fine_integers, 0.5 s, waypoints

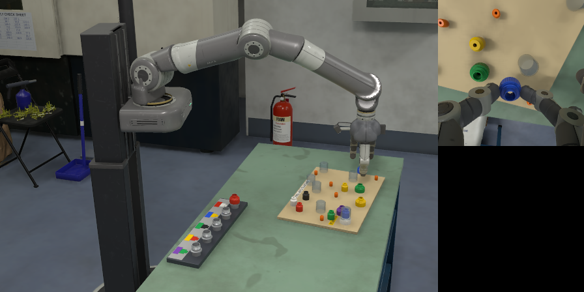R 775 -21 899, 1 3 -100, 5 100 3, 26, tips 0 -27 175, 30 96 176, 0 22 178, -30 97 175. Base. Camera 561 -1900 1718, -14 92 -37, 99 13 -3
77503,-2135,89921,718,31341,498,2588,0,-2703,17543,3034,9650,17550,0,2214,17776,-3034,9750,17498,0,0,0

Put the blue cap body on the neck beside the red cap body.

65559,-9793,92754,3435,31181,455,1127,0,-1263,17084,3034,9584,17574,0,161,17024,-3034,9421,17677,-3,0,-4
